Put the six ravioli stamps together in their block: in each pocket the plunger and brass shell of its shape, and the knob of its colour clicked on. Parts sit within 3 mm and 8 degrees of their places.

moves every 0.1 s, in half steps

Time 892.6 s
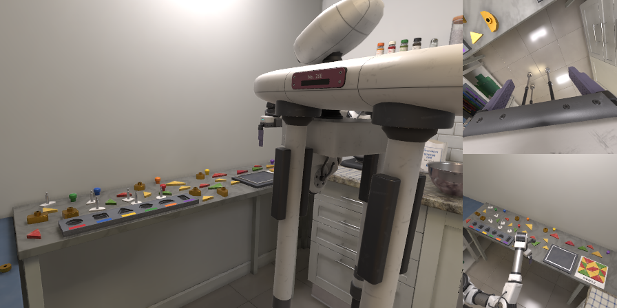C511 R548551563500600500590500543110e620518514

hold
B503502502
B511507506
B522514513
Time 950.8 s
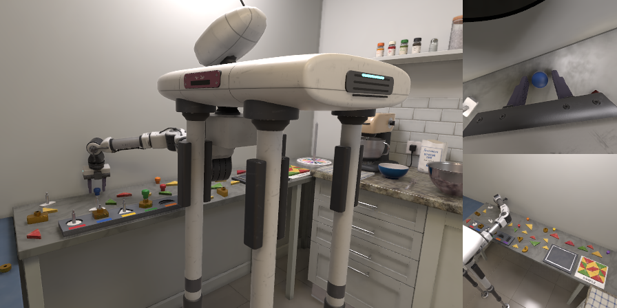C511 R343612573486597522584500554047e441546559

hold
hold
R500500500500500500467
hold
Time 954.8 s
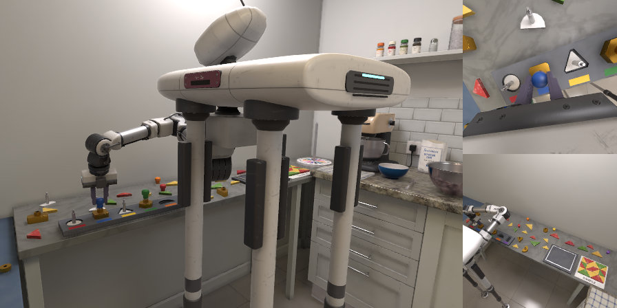C511 R381598499486597522584500554028e445529557

R500512500
R500524500
R500532500
R500540500
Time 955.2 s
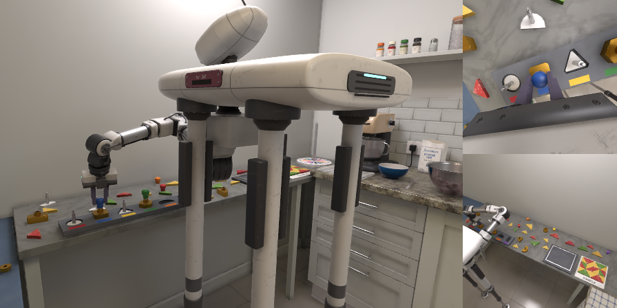C511 R381598499485596523584500554028e444529557

hold
R500540500
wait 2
R500522500
R500504500495500496520
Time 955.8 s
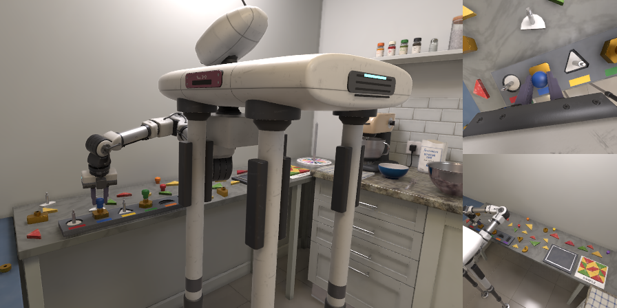C511 R381598499485596523584500554028e444529556

R500502500
R500500500
hold
hold
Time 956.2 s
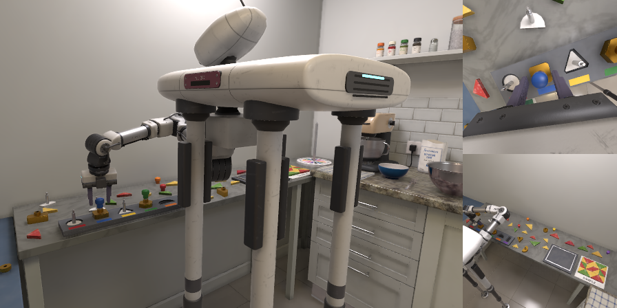C511 R381598499486597522584500554048e445529557

hold
R500498500
R500480500
R499460502
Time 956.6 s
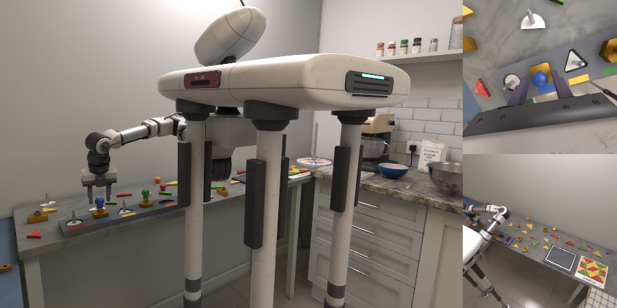C511 R380595499486597521584500554048e445528557

R495442509497504497500
R489438521493508496480
R474460546487514494500
R459494571484520490500
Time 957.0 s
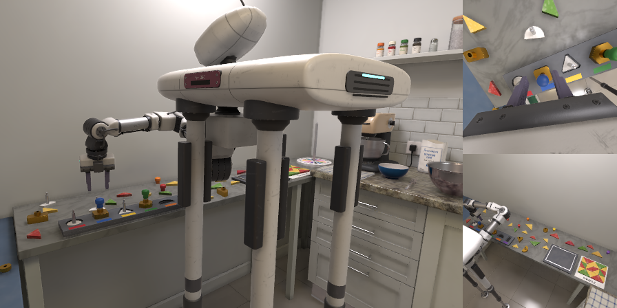C511 R378586503489598517587501550048e448525557

R450528587480522489500
R447544588480522491500
R454552580484520492500
R463552568487516496500
